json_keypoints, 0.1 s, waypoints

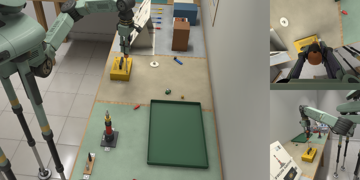R 612 -241 221, 0 0 -100, -96 -27 0, 31. Base. Camera -290 -1069 1038, 56 48 -67, 65 -76 0
{"arm": {"points": [612.6, -241.2, 340.6, 636.3, -234.2, 220.4, 587.8, -248.1, 220.7]}, "base": [0.0, 0.0, 0.000]}

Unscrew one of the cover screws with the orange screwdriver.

{"arm": {"points": [611.9, -241.2, 340.8, 621.1, -243.3, 220.8, 601.8, -238.3, 220.9]}, "base": [0.3, 0.1, 0.000]}
